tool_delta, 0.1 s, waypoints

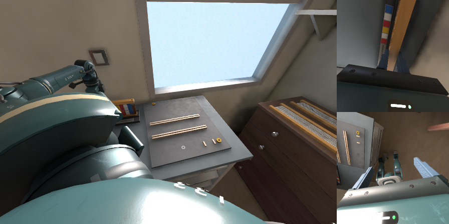R 363 82 56, 0 100 0, 68 0 -73, 110. L -392 402 524, -3 100 -1, -21 0 98, 22. Base. Head 47 42. Camera 555, 0 67 74, 100 0 0

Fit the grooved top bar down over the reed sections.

R500500500 L500500503500500500478 B500500500 E497499
